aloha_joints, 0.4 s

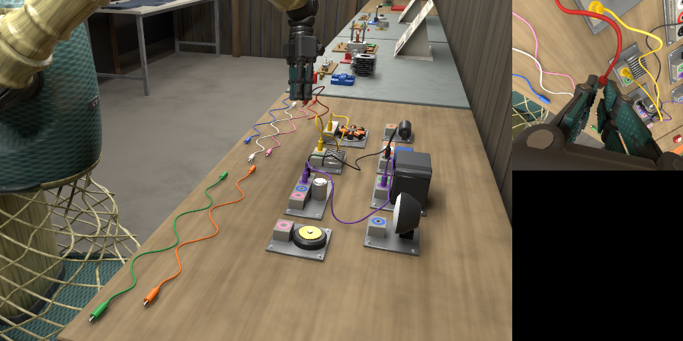R joints 129 3 49 86 -56 -81 32, 764 51 150, 4 -36 -93, 47 -82 33, 12. Torso joints 489. Base. Camera 755 -1140 501, -8 89 -44, 100 10 0
[2.260, 0.051, 0.856, 1.496, -0.970, -1.418, 0.557, 0.10, 0.489, 0.000, 0.000, 0.000]

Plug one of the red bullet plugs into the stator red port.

[2.338, 0.018, 0.786, 1.581, -1.094, -1.033, 1.125, 0.00, 0.489, 0.000, 0.000, 0.000]
